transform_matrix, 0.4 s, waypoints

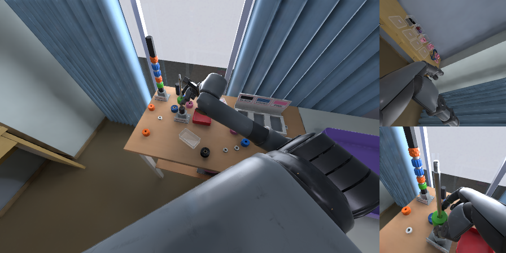R 529 -210 143, 26 51 -82, 84 -54 -7, 20, tips 17 21 123, 26 70 125, 6 45 64, -14 42 57. L 283 515 461, 90 -44 -1, -41 -84 36, 96, tips 17 13 122, 29 -106 123, 6 -107 125, -18 -107 121. Base. Head -27 56. Camera 113 -33 579, 50 -26 -83, -46 -89 0
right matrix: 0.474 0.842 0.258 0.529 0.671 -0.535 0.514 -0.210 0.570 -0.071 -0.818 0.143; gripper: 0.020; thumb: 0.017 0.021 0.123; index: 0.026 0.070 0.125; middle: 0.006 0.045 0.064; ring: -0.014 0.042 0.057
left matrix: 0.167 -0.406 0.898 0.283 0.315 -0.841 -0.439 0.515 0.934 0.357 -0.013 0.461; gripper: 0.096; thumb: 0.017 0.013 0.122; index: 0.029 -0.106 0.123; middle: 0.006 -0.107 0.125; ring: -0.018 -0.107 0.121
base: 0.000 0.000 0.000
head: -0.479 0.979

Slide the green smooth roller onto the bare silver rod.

right matrix: 0.474 0.841 0.260 0.530 0.670 -0.536 0.513 -0.209 0.571 -0.069 -0.818 0.107; gripper: 0.004; thumb: 0.019 0.031 0.121; index: 0.025 0.060 0.123; middle: 0.006 0.044 0.064; ring: -0.013 0.042 0.057
left matrix: 0.167 -0.406 0.899 0.282 0.315 -0.842 -0.439 0.515 0.934 0.356 -0.012 0.461
head: -0.476 0.978
